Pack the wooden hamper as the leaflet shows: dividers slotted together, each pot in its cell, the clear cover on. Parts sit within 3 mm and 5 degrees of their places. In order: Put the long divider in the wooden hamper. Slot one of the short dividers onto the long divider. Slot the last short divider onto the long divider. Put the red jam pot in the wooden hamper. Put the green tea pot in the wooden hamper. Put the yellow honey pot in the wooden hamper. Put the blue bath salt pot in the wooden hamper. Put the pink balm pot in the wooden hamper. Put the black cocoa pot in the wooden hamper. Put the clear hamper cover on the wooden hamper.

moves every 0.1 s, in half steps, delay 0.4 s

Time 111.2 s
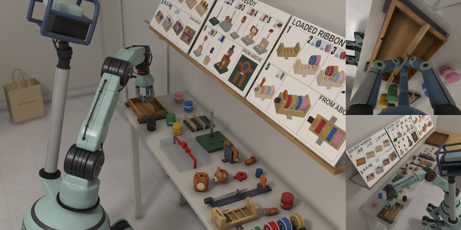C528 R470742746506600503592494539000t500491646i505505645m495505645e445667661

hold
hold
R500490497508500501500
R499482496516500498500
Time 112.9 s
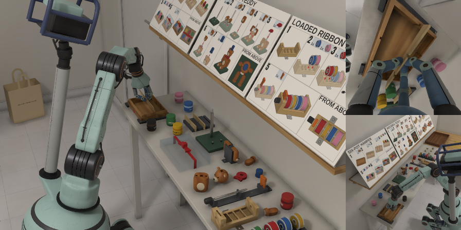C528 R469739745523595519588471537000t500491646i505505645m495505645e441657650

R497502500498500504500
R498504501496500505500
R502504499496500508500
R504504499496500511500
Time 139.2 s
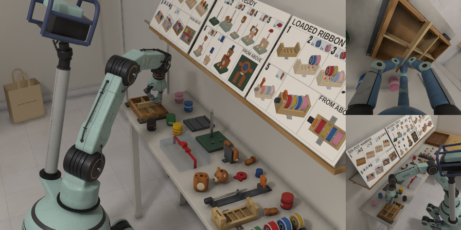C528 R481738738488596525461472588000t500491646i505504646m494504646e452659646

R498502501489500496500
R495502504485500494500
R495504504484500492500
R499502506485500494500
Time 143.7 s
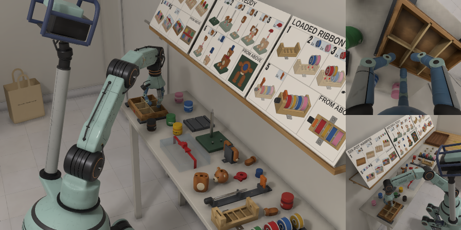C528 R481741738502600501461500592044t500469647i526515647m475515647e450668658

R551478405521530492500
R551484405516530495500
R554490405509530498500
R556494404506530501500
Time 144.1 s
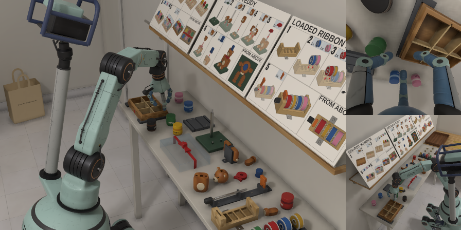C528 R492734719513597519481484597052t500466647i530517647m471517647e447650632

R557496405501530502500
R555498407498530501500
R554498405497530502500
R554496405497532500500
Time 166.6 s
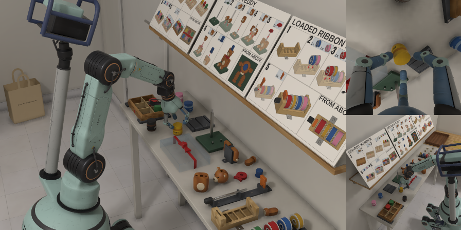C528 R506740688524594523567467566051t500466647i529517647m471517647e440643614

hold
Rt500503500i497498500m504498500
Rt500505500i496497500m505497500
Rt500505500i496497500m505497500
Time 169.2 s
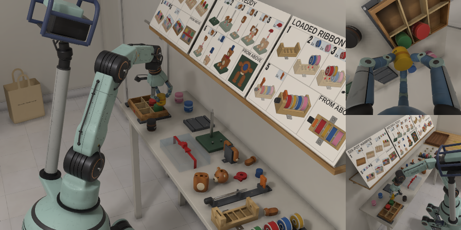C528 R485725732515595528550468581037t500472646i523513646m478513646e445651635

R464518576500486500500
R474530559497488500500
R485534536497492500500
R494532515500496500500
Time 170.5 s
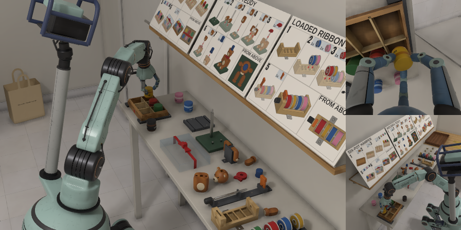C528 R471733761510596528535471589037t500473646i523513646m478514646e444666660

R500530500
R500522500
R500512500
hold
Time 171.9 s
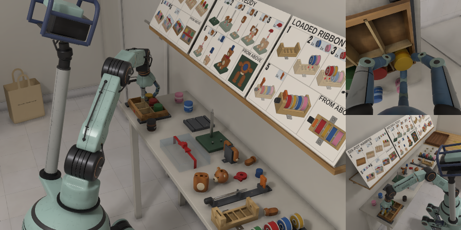C528 R471742760510595529534470589041t500470647i524514647m476514647e445667659

R503460490
R509456488502502499500t500501500i501501500m498501500
R528464484504506499500
R549474476506510498500t500500501
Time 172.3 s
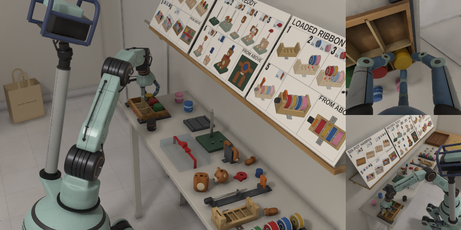C528 R471739760510595529534469589044t500469646i525515647m475515647e445666659

R569486469509512496500t500499500
R585494464511514494500
R593498461512514493500
R591502462513514490500
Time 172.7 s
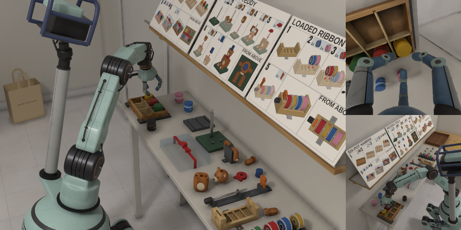C528 R476732757512594530537467587045t500470646i526515647m474516647e445663655

R590502463513516488500
R591504465512516486500
R583504471504514489500
R569506479498512497500
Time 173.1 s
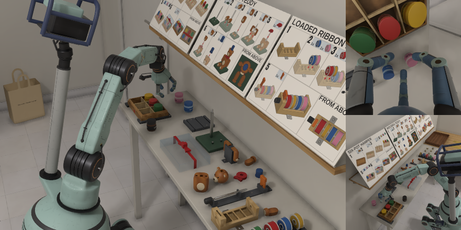C528 R497731748521590538544457579046t500469646i526515647m473516647e450659646

R549512489496508501500
R530516493494504502500
R513512498496502501500
R504504499
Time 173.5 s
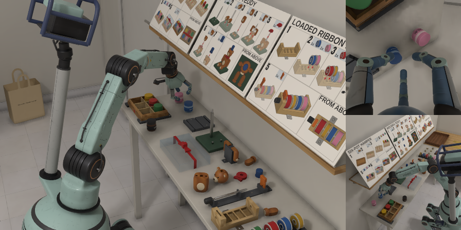C528 R514731742530587539548450572046t500469646i526515647m473516647e453658643

hold
R500500500
Rt500497500i503502500m497501500
R501510502495500504500
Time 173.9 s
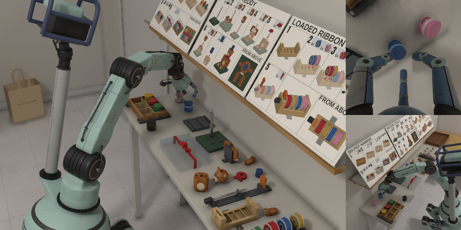C528 R519734741530588536551453572046t500469646i526515647m473516647e456661646

R504522502492500509500t500498500
R508532504490500513500
R508536504489500516500
R506534505491498512500
R504524505495498506500
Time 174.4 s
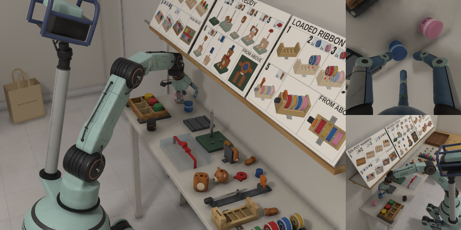C528 R520736741529590534552456573051t500466646i529517647m471517647e457662647

R501512502
R502504499498500501500
hold
R500500500
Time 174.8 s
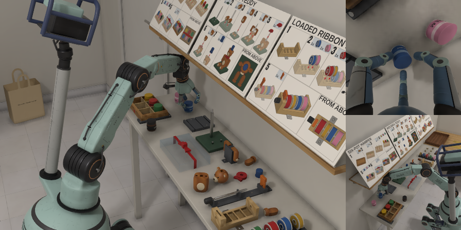C528 R521743742520594527555466576052t500466646i529517647m470517647e461669653

Rt500503500i497498500m504498500
Rt500504500i496497500m505497500
Rt500504500i496497500m505497500
Rt500504500i496497500m505497500
Rt500504500i495497500m505497500
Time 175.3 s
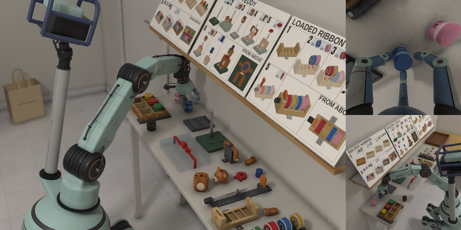C528 R521744742519595526555468577052t500466646i529517647m470517647e462671654

Rt500502500m505497500
Rt500502499i497498498m504498498
Rt500507497i491495496m510494495
Rt500513495i485491493m516491492
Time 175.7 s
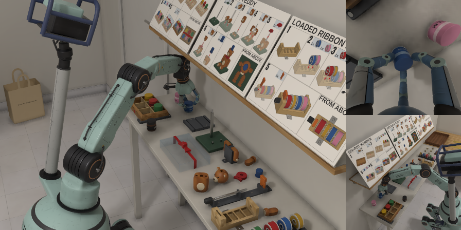C528 R521744742519595526555468577040t500471647i524514647m476514647e462671654

Rt500514495i483491492m517490492
hold
R496488501502500499500i484492493
R486472501504500495500
R463462500507500490500
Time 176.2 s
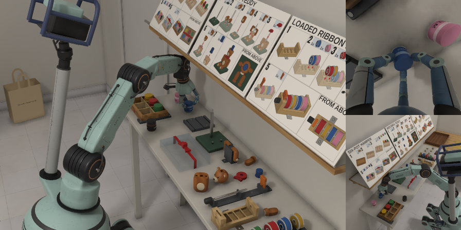C528 R521744742519595526555468577038t500472646i524513646m478513646e462671654

R440458503509498486500
R422454506506494488500
R408452511504492495500
R403458517498490504500
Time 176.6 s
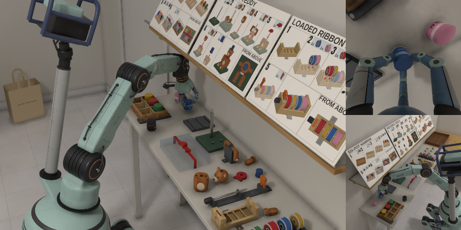C528 R519740742522593528555464576037t500472646i523513646m478512646e458666651

R400462522493488510500
R397472526492486513500
R394482529494484512500
R394492529493484510500
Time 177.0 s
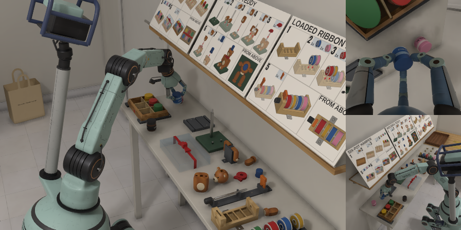C528 R504731743527590533549457576037t500472646i523513646m478512646e451658645

R393502527493484508500
R411514524494486505500
R430526520494488502500
R455534513497492502500
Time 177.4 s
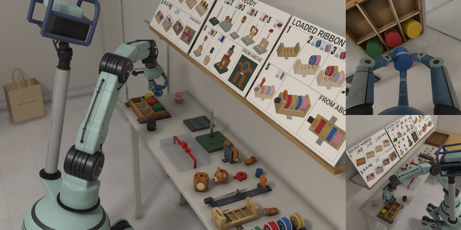C528 R477725749516594531543465583037t500472646i523513646m478512646e444657648

R476534505
R494522502
hold
hold
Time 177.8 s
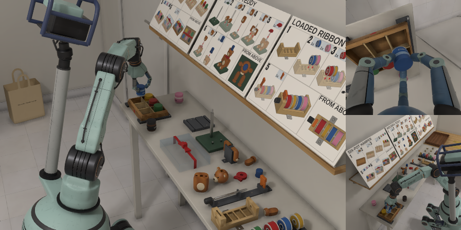C528 R461728754511595528536470588037t500472646i523513646m478512646e440658651

hold
R500512500
R500526500499500498500
R499534498
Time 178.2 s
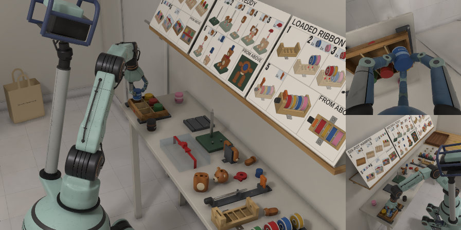C528 R457733755510596528535471589037t500472646i523513646m478512646e440659653

R499536498
R500530500
R500522500
R500512500
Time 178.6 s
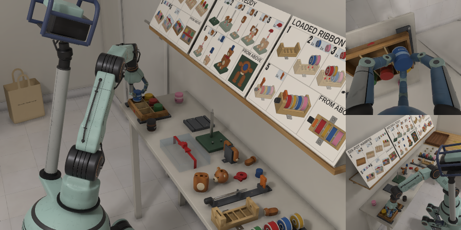C528 R458736755510596527535471589037t500472646i523513646m478512646e440659653

hold
hold
Rt500507498i492495497m508495497
Rt500499500i499500500m501500500
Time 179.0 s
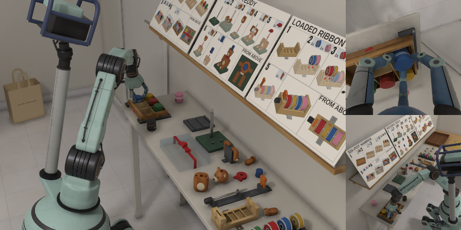C528 R457742755510596527535471589037t500472646i523513646m478512646e440661654

Rt500498500i502501500m498501500
Rt500498500i502501500m498501500
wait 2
R499492498
R499478496
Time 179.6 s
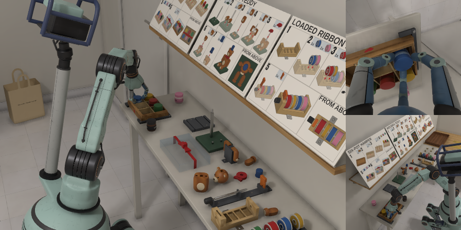C528 R457743755510596527535471589041t500470646i525514646m476513647e440661654

R502464496
R508456497503500500500t500501500m498501500
R523460501503502500500i501501500
R546472505506504501500t500500501m498501500
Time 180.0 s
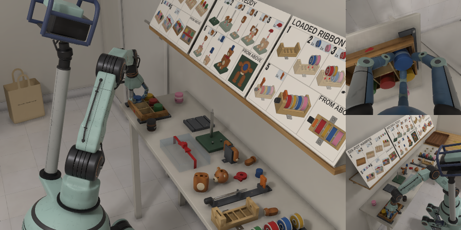C528 R457742754510596527535471589043t500469646i525514646m475514647e440660654

R570482513510506500500t500499500m499501500
R589490516512510496500
R597496520512510493500
R598500522512510493500
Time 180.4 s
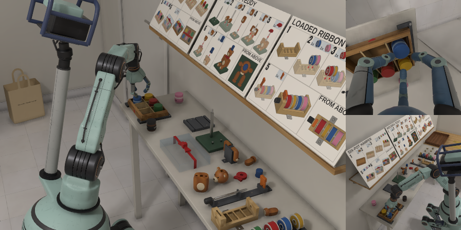C528 R461733754510595529536469588044t500470646i526514646m474515647e441659652

R598502522513512490500
R596506521515512486500
R590504520511510484500
R579504519503510488500
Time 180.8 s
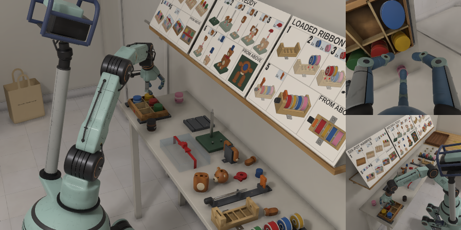C528 R483731759516592537541460582045t500469646i526515646m473515647e447663654

R558508517498508494500
R534514512494504499500
R518514507496502501500
R507508502
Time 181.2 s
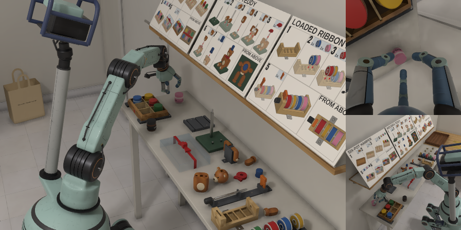C528 R501732763526587541543451576045t500469646i526515646m473515647e451667656

hold
hold
hold
R502510503495500504500t500497500i503502500m497502500
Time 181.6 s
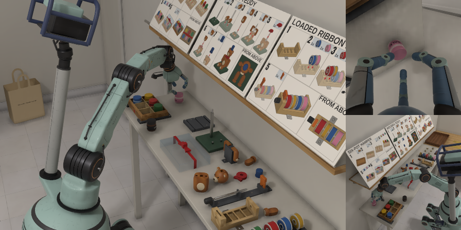C528 R508734765527588538545453576045t500469646i526515646m473515647e455675662

R506522505490500510500
R508536507487500512500m498501500
R506538505488498514500
R505530504491498512500
R504522502495500506500
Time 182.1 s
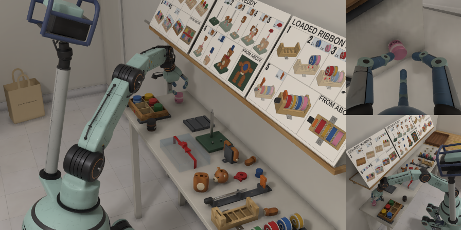C528 R509736765526590536546456577048t500468646i528516646m472516647e456679665

R501512502497500502500
R500504500
hold
hold
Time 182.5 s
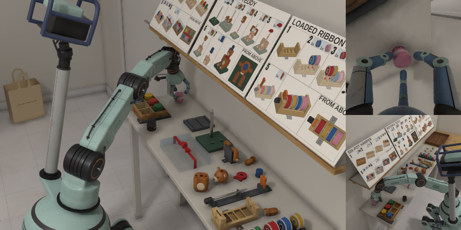C528 R510742766518594529549466581052t500466646i529517646m471517647e459689671

Rt500504500i496498500m505497500
hold
Rt500504500m505497500
Rt500504500i496498500m505497500
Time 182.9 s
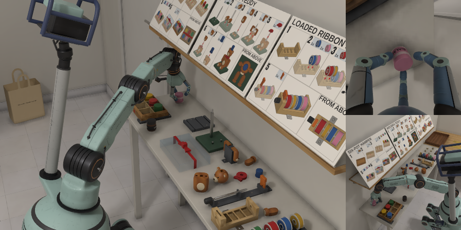C528 R510744766517595528549468581052t500466646i529517646m471517647e459691672

Rt500504500i496498500m505497500
Rt500499500i496498500m501500500
Rt500503499i497498499m504498498
Rt500508497i491495496m511494495
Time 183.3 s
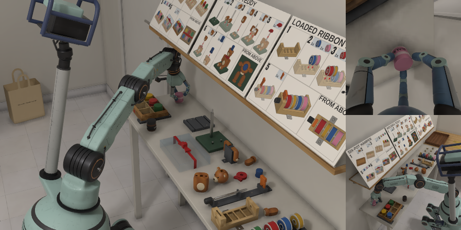C528 R510744766517595528549468581042t500471646i525515646m476514647e459691672

Rt500513496i487492494m516491493
Rt500513495i485492493m516490492
R500498500t500513495i485491493m516490492
R496486498502500499500t500509497i490494496m511493495
R489472496503500498500i489494496
R473464487507498492500t500511496i487493495m513491494
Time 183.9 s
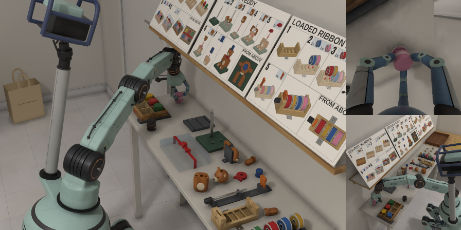C528 R510744766517595528549468581037t500472646i523513646m478513646e459691672

R455462476510496490500t500513495i486492494m515490493
R437458465508496491500i485492493m516490493
R426456460505494494500
R420454460500492500500
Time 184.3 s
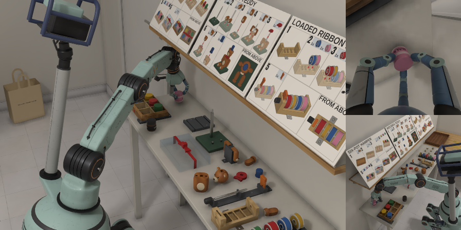C528 R509741766517594529549466581037t500472646i523513646m478513646e458688670

R421456457495490506500
R419468455490490510500
R418478454490490510500
R417492452489490508500
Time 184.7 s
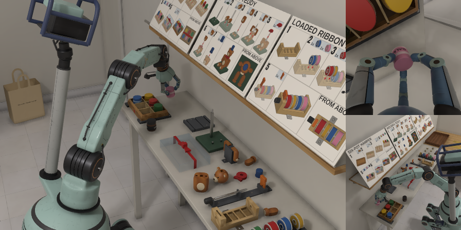C528 R496732759523591535543458580037t500472646i523513646m478513646e451667657

R422506456489490508500
R439522465490492507500
R459534475492494503500
R479536488
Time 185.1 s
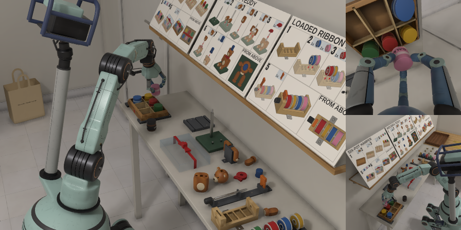C528 R476725748515593532538464585037t500472646i523513646m478513646e443654644

R492530496
R499516498
hold
R500500500
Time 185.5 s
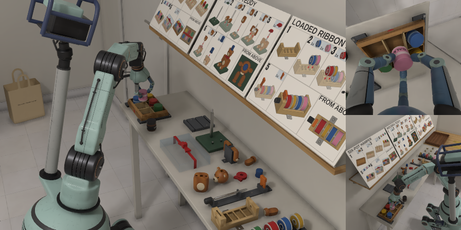C528 R464729741511595528535470589037t500472646i523513646m478512646e441652641

hold
R500502500
R500512500
R500524500497500500500
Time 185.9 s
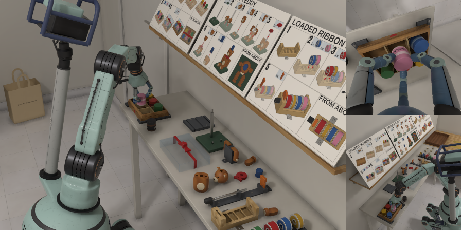C528 R463733741510596527535471589037t500472646i523513646m478512646e441652641

R501532502
R500534500i486491494m515489493
R500530500
R500522500
hold
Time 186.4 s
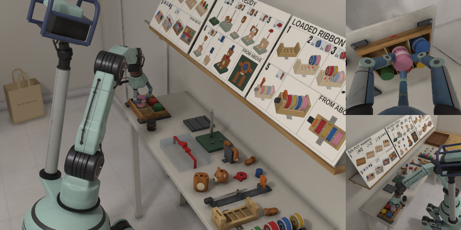C528 R463736741510596526535472589037t500472646i523513646m478512646e442653642

R500502500
hold
hold
Rt500510496i490493496m512492495
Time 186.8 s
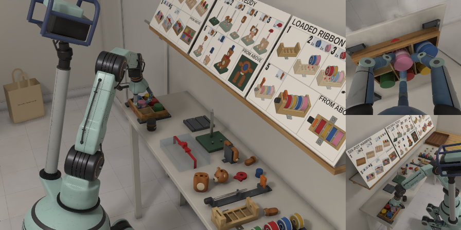C528 R464743741511596526535472590037t500472646i523513646m478512646e442654644

Rt500504499i496498499m504497499
Rt500499500i501501500m499501500
Rt500498500i502501500m498501500
hold
Rt500499500
R499498498
R499484498
R498468494t500501500
R499456486
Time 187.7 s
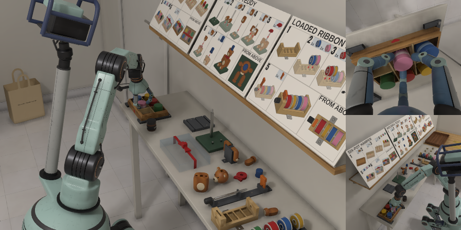C528 R464743741511596526535472590042t500469646i525514646m476513647e442654644

R504452475502502499500i501501500m498502500
R511462452503506500500t500499500
R520474426504508502500t500499500i501501501
R524482408506510501500i501501501m499501500
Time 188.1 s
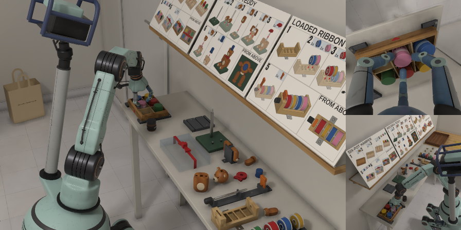C528 R463738740511596526535472590042t500469646i525514646m476513647e442653642

R526488398504512499500
R528494397502512499500
R528500397500512497500
R525506409502510496500
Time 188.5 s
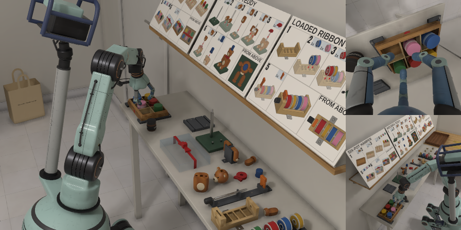C528 R466731727511595528539469587045t500469646i526515646m474515647e441648631

R521512427502508496500
R515520454500506497500
R511524477499504498500
R504516492
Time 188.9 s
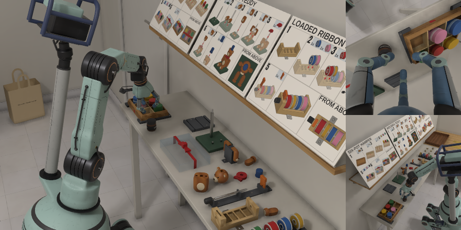C528 R472730705516594530546466582046t500469646i527515647m473515647e437642611

hold
R500500500500500500500
hold
R501502502t500497500i503502500m497502500
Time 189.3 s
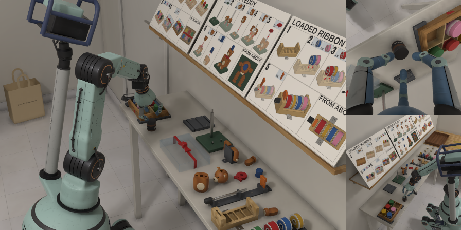C528 R475734696518593531548464580046t500469646i527515647m473515647e433640604

R501512504
R502524506498500501500
R503534508497500502500
R504538509497500502500
R505532506
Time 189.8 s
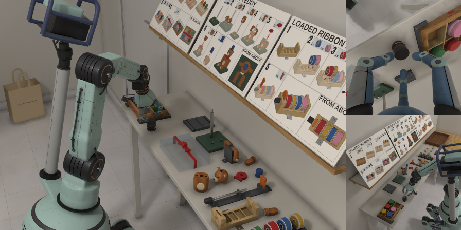C528 R476734696518593531548464580047t500468646i527516647m473516647e433640604

R502522503498500501500
hold
hold
R500500500
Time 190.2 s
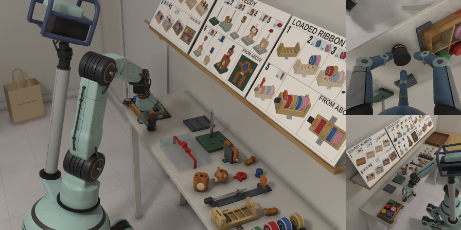C528 R476741698517594529549467581052t500466647i530517647m471517647e436641609

hold
Rt500505500i495497500m504497500
hold
Rt500505500i495497500m504497500
